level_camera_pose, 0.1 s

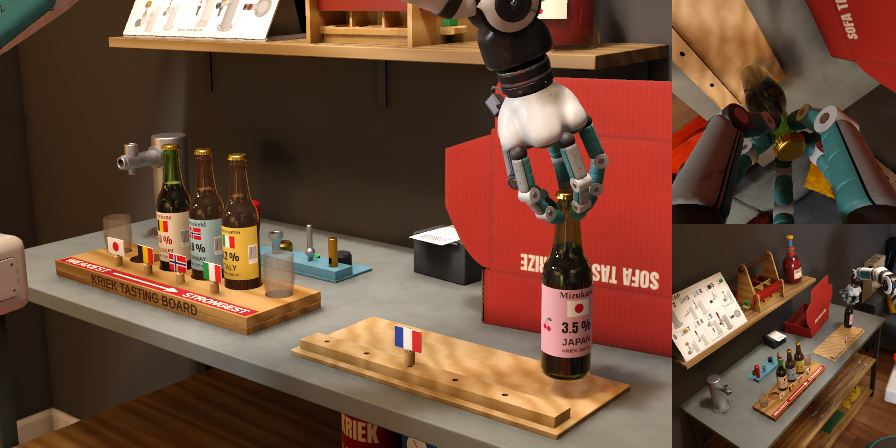R 264 265 1136, 34 94 9, 78 -22 -59, 23, tips 0 -19 146, 18 -6 147, 11 16 147, -12 16 147, -18 -6 147. Camera 510, -1 24 97, 100 2 0
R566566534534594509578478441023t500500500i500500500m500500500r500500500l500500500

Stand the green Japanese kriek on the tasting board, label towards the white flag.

R565565534534594504570478432007t500513493i483507490m489484490r512485489l518508489
